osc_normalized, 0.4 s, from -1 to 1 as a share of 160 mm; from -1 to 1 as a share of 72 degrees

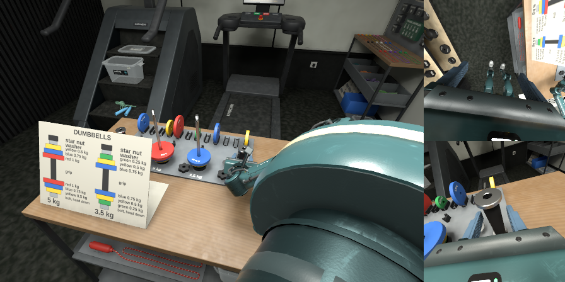R 391 -599 87, 44 -83 -34, -89 -47 0, 52. L 547 180 496, 0 0 -100, 0 -100 0, 110. Base. Head -49 39. Camera 86 -65 658, 51 -59 -63, -75 -66 0

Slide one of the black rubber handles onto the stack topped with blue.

[0.002, 0.001, 0.000, 0.000, 0.000, 0.000, 0.78, 0.000, 0.000, 0.000, 0.000, 0.000, 0.000, -1.00, 0.000, 0.000, 0.000, 0.000, 0.000]
